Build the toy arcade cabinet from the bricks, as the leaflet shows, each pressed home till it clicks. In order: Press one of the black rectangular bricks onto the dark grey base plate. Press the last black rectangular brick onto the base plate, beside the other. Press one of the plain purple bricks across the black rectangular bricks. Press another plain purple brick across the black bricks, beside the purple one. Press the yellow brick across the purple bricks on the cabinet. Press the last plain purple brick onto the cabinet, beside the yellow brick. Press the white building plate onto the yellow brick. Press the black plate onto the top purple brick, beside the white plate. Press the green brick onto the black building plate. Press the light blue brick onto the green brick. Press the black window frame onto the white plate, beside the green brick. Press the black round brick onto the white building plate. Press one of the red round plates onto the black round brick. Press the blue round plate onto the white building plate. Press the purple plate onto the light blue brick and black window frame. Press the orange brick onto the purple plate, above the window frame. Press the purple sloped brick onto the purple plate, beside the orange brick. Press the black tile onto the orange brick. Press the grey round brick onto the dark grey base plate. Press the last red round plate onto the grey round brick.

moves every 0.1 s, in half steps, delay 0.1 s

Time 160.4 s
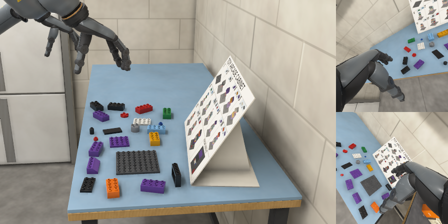C523 R459574493500600499586500550096t517487622i529606624m506607625r482607621e384477428 L408593602500600499413500450096t517513622i529394623m506393625r482393621e308589602

hold
B505500505
B518500518
L502502504 B533501533
R510506512 B541502543
R512506516 B540502541
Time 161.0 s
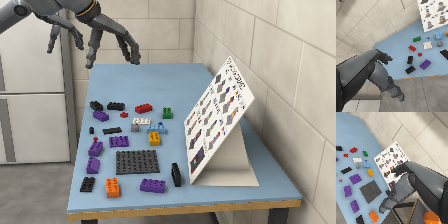C523 R470573512500600500582500558096t517487622i529606624m506607625r482607621e401477441 L409593617500600500418500443096t517513622i529394623m506393625r482393621e311589608

B530501528
B513500510
R481490481 L486488482
R477490473
hold
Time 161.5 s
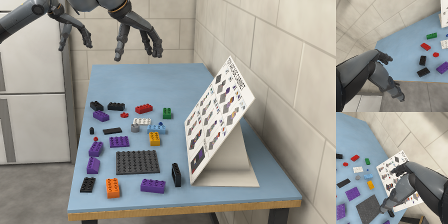C523 R477574525500600499579501562096t517487622i529606623m506607625r482607621e409476450 L411593627500600499421499438096t517513622i529394623m506393625r482393621e312589612

hold
hold
hold
hold
hold
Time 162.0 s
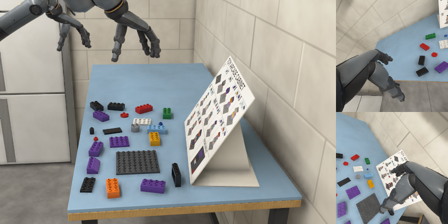C523 R478574526499600499579501562096t517487622i529606623m506607625r482607621e411477450 L412594627500600499421499439096t517513622i529394623m506393625r482393621e313589612

hold
hold
Rm500493500r500499500
Rm500467495r502480501
Rm500445474r504449488
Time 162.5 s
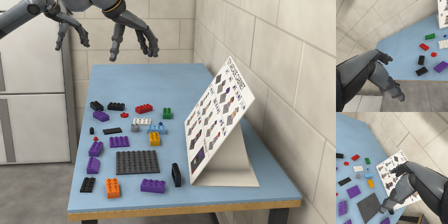C523 R477574525500600499579501562096t517487622i529606623m506595624r483601622e411477450 L411593626500600499421500439096t517513622i529394623m506393625r482393621e312589612

Ri500499500m500449458r505438458
Rm500472462r503459448
Rm500491479
Rm500497492r500498487
Rm500500495r500500495
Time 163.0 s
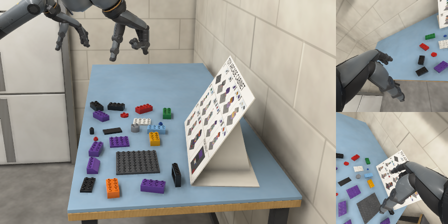C523 R477574525500600499579500562071t517487622i529605624m506543579r487540570e411477450 L411593626500600499421500439096t517513622i529394623m506393625r482393621e312589612

R498504502t500503501i499492502m500501496r500500497
R482514505500498500500t500508502i499487502m500501497
R466532511500494500500t500512502i499485501m500500499
R461558525500492500500t500510501i499489500
R463578541500494500500t500511500i499490500
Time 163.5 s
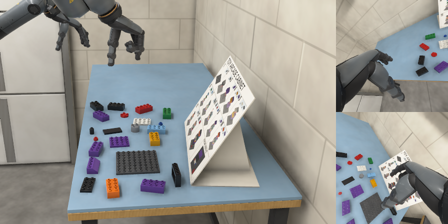C523 R471581528500600499576501565051t517498624i527589625m506544575r487540567e415486445 L411593626500600499421500439096t517513622i529394623m506393625r482393621e312589612

R479570545502496498500t500509500i499490500e552678443
R491556542502496498500t500510500i500496500e537674467
R489550546500492500500t500509500i500496500e528652491 L500500500
R490556560500490500500t500506500i499492499m500500499r500500499e527650521
R492564574500488500500t500497500i500499500m500499500e525640541
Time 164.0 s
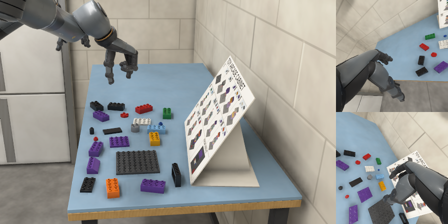C523 R467599541500600499572501569033t517512624i526578625m506544575r487540567e426531439 L411593626500600499421500439096t517513622i529394623m506393625r482393621e312589612

R496566586502484500500t500500499i500501500m500499500
R499564590502482500500t500506499i499494499m500500499
R497560592500484498500t501521497i498480495m500500497r500500497
R495556592500484498500t500501500i500502500m500501500r500500501
R493552594502486500500r500500501
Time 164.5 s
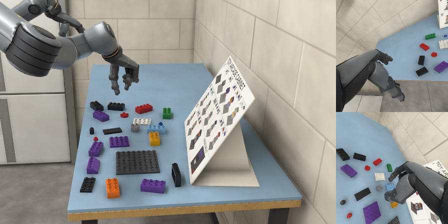C523 R466616566500600499560501580015t517523622i525566623m506544573r487540565e432557459 L411593626500600499421500439096t517513622i529394623m506393625r482393621e312589612

R491552594502488500500m500500502
R489552594502486500500
R485550594502486500500
R479546593504486498500
R475542591504484498500
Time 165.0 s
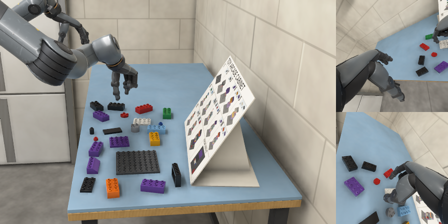C523 R461630592500600499549501587031t517514623i526579625m506544575r487540566e433569484 L411593626500600499421500439096t517513622i529394623m506393625r482393621e312589612

R472536583502486500500
R472530573502488500500e492506570
R476524563502492500500
R483516550502494500500
R487508536
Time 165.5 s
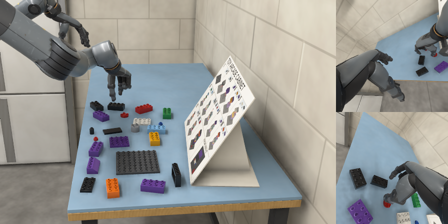C523 R454638612500600499539500592031t517514623i526579625m506544575r487540566e430571503 L411593626500600499421500439096t517513622i529394623m506393625r482393621e312589612

R491502524
R494502512
R500500504
hold
hold
hold
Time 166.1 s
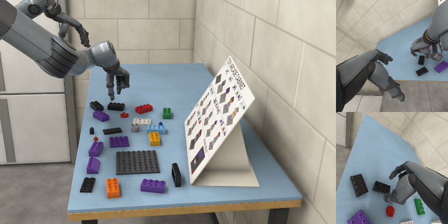C523 R453638615500600500539500592031t517514623i526579625m506544575r487540566e429572506 L411593626500600499421500439096t517513622i529394623m506393625r482393621e312589612

R500514504500498500500
R500530510
R498536510
R500536506
R500532502
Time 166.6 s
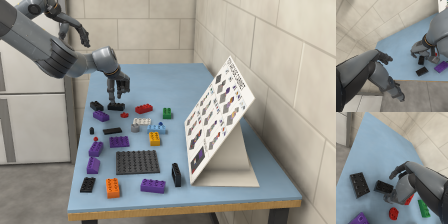C523 R453646617500600500538500593031t517514623i526579625m506544575r487540566e426573510 L411593626500600499421500439096t517513622i529394623m506393625r482393621e312589612

R500526500
R498516500
R500510498
R500506500
hold
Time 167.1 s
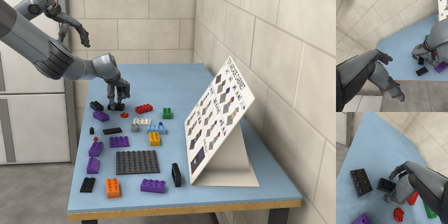C523 R453650617501600500538500593031t517514623i526579625m506544575r487540566e425574511 L411593626500600499421500439096t517513622i529394623m506393625r482393621e312589612

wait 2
Rt500506500i500495500
hold
Rt500506500i500495500
Rt500504500i500495500
Rt500503500i500495500
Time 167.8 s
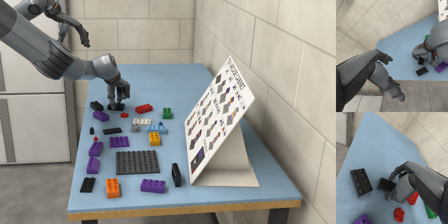C523 R453650617501600500538500593022t517519623i526573625m506544575r487540566e425575511 L411593626500600499421500439096t517513622i529394623m506393625r482393621e312589612

Rt500503500i500495500
Rt500504500i500495500
Rt500504500i500495500
Rt499500500i500499500
Rt501514496i499485495m500500498r500500499
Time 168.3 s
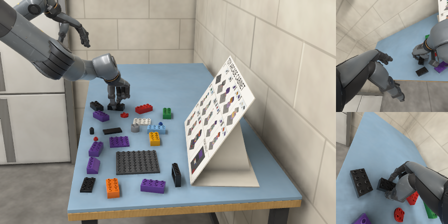C523 R453650617501600500538500593016t517523624i525567625m506544575r487540566e425575511 L411593626500600499421500439096t517513622i529394623m506393625r482393621e312589612

Rt503529490i498472488m500500497r500500497
Rt505539484i497463481m500500497
Ri497464481m500500497r500500497
Rt509538484i497463480m500500497r500500497
Rm500500497
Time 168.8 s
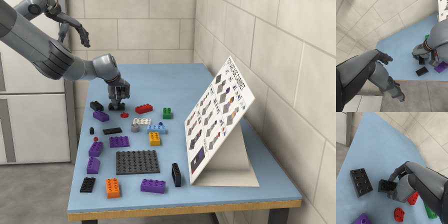C523 R453650617501600500538500593012t511526622i525565624m506544570r487540562e425575511 L411593626500600499421500439096t517513622i529394623m506393625r482393621e312589612

Rm500500497r500500497
hold
R502488492500506502500t512537484m500500497r500501497
R505470476500520502500
R513462450500530500500t513537484i497463480m500500497r500501498
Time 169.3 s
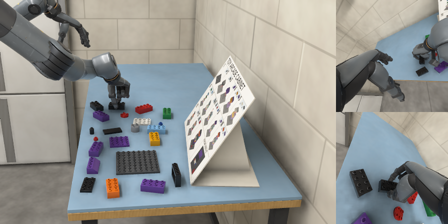C523 R454647615500600500544500590012t512526622i525565624m506544566r487541558e425575508 L411593627500600499421500439096t517513622i529394623m506393625r482393621e312589612

R522468419500538500500e504514420
R527478401500542500500e500514412
R527484397500540500500t511538484m500501499r500501499e494512412
R527490397500536500500e490508416
R529492397500536500500e486504420
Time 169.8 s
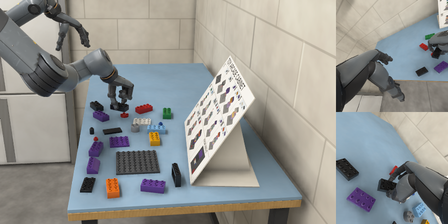C523 R460641590500600501573499568013t515526623i525565624m506545564r486543557e424579485 L411593626500600499421500439096t517513622i529394623m506393625r482393621e312589612

R527494395500536500500e484500424
R527496395498534500500
R527498395498534502500
R527500395500534502500
R527500395500534500500
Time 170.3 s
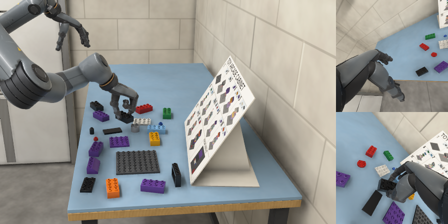C523 R467640561499600502591500541013t515526623i525565624m506545564r486543556e418578465 L411593626500600499421500439096t517513622i529394623m506393625r482393621e312589612

R527500397500534500500e478484441
R527502397498534500500e480482445
R527504397498534500500e479484449
R527504397500534500500t511539483e475484453
R527506399500534500500e475484459
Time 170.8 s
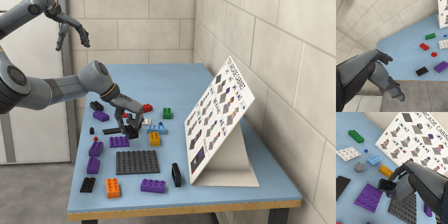C523 R475640532500600502600500509013t515526623i525565624m506545564r486543556e412573449 L411593626500600499421500439096t517513622i529394623m506393625r482393621e312589612

R523508407500534500500e477486467
R522508417498532500500e481490475
R518510431498528500500e484496482
R514512444500526500500e486500488
R511510458500522498500
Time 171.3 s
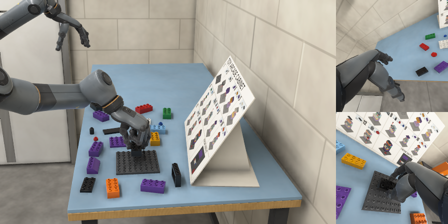C523 R481643510501600502598500478013t517525623i525565624m506545564r486543556e406571442 L411593626500600499421500439096t517513622i529394623m506393625r482393621e312589612

R505508474498516498500
R502508486498510500500
hold
hold
hold
hold
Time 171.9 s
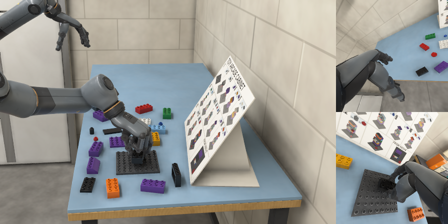C523 R481644507501600501596499472013t517525623i525565624m506545564r486543556e405572443 L411593626500600499421500439096t517513622i529394623m506393625r482393621e312589612

hold
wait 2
R500500500500494500500
R500500498498488500500
R500502498498482500500
R500504498500480500500
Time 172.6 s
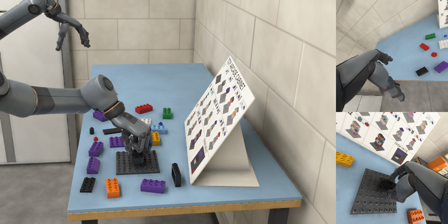C523 R482644507501600501598499480013t517525623i525565624m506545564r486543556e406570441 L411593626500600499421500439096t517513622i529394623m506393625r482393621e312589612

R500508496498484500500
R500512496498490500500
R500512498
R500510500
R500510500
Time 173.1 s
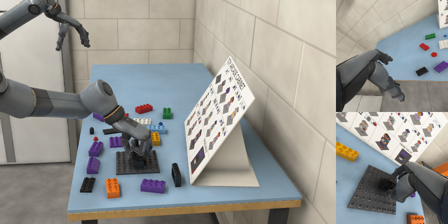C523 R481647506501600500599499488013t517525623i525565624m506545564r486543556e405570440 L411593626500600499421500439096t517513622i529394623m506393625r482393621e312589612

R500510500
hold
R500506500
hold
hold
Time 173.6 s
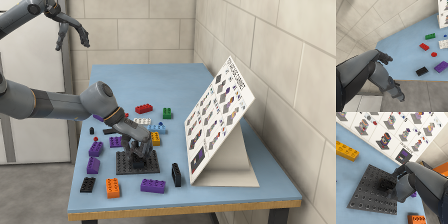C523 R482647506501600500599499488013t517525623i525565624m506545564r486543556e405570441 L411593626500600499421500439096t517513622i529394623m506393625r482393621e312589612

R500504500
R498502502
hold
R496504502
R496502500
R496504498
R500504496
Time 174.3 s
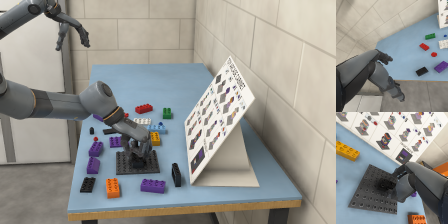C523 R481648507501600500599499488013t517525623i525565624m506545564r486543556e405570440 L411593626500600499421500439096t517513622i529394623m506393625r482393621e312589612

R502502496
R502502498
R500502500
R500508502500500502500
R500516502
R498520500500500502500
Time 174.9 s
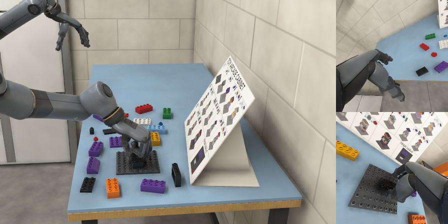C523 R481648506500600500599500488013t517525623i525565624m506545564r486543556e405570441 L411593626500600499421500439096t517513622i529394623m506393625r482393621e312589612

R500526500500500504500
R500532500
R500534498t505539484i497463481e502506506
hold
R498530498
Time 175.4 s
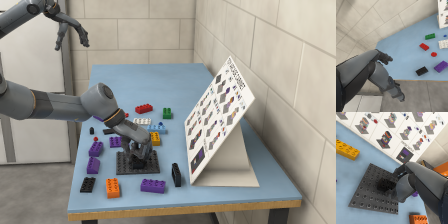C523 R481649507500600500599500488013t516525623i525565624m506545564r486543556e406570441 L410593626501600499421500439096t517513622i529394623m506393625r482393621e312589612

hold
hold
R498530498500498504500
hold
hold
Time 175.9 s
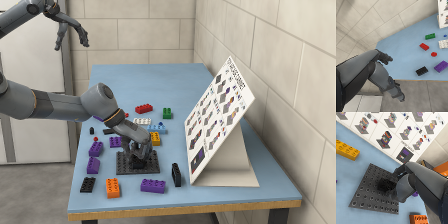C523 R481649507500600501599500488013t515525623i525565624m506545564r486543556e406570441 L410593626501600499421500439096t517513622i529394623m506393625r482393621e312589612

R498516498t505530490i498471488
R498502498t501511498i499490497
R500502498498498502500t500499500i500499500
R498502500t500499500i500501500
Rt500499500i500502500
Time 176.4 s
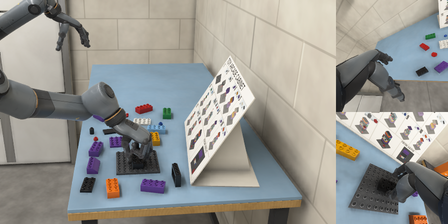C523 R482649507498600500599502488016t515523623i525566625m506545564r486543556e406570441 L411593626500600499421500439096t517513622i529394623m506393625r482393621e312589612

R498498502500498500500t500499500i500502500
R496482506500488500500t500494500i500505500m500500502r500499502
R493464518500476500500t501490500i501512500m500499505r500499505
R481462547500460500500t502487500i502516500m500500506r500498506
R466468577500446500500t502485500i502517500m500500506r500498506e526474497
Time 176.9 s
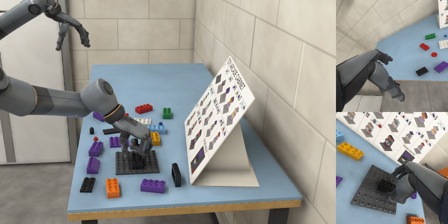C523 R480644510498600500600502502028t515515623i526576625m506544567r487542560e408565438 L411593626500600499421500439096t517513622i529394623m506393625r482393621e312589612

R461476593500444500500t501484500i502517500m500500506r500499505e530482509
R459482597500448500500t500488500e531494519
R459486597500450500500t500493500m500500503r500500502e531502527
R459488597502450500500e531506533
R459490599502452500500r500500501e533508539
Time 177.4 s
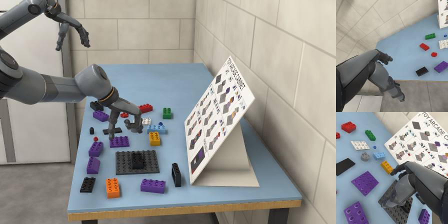C523 R469638535499600499587501550057t517497624i528596625m506544574r487540566e416564444 L411593626500600499421500439096t517513622i529394623m506393625r482393621e312589612

R457492599502454500500e535508545
R457492599502454500500
R459494597500456500500
R459496597500456500500
R457496597502454502500
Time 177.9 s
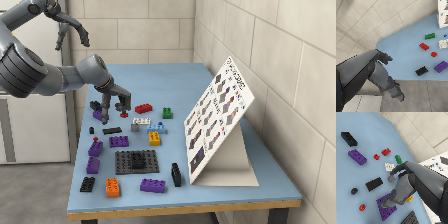C523 R457636562500600499557501582057t517496624i528596625m506544575r487540567e426567459 L411593626500600499421500439096t517513622i529394623m506393625r482393621e312589612

R457496597502454502500
R459498597500454500500
R457498599500454500500
R457500597502454500500
R459502595502452500500
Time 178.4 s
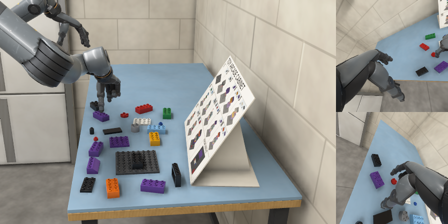C523 R446636590500600499515501599057t517496624i528596625m506544575r487540567e435566482 L411593626500600499421500439096t517513622i529394623m506393625r482393621e312589612

R461504591502454500500
R462504585500456500500
R466506573500458500500
R476508557502464500500
R481508543502470502500
